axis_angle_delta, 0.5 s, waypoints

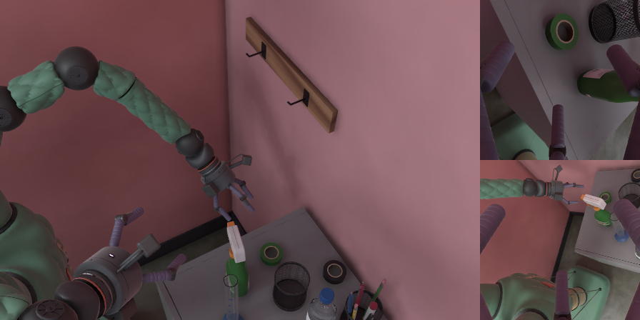R 377 -327 1424, 66 56 -50, 64 -77 -1, 102. L 672 -51 955, 36 -63 -68, 14 -69 71, 91. Camera 337 -768 2156, 26 57 -78, 91 -42 -1

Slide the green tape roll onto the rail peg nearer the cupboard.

right position: 0.0 -0.1 0.0; rotation: -0.14 -0.74 0.65 0.1
left position: 3.1 -8.9 -7.1; rotation: -0.54 0.78 0.31 10.1; gripper: 9.2
